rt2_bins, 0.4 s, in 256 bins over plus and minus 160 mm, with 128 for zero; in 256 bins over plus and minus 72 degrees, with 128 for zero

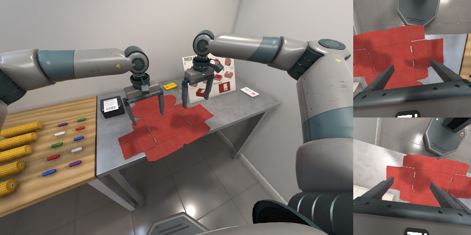R 594 -244 160, 0 0 -100, -29 96 0, 128. L 569 1 131, 0 0 -100, -29 96 0, 128. Base. Camera 136 -22 533, 69 -18 -70, -26 -97 0

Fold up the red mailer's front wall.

0 100 137 107 128 127 164 68 141 119 111 127 132 128 26 128 128 128
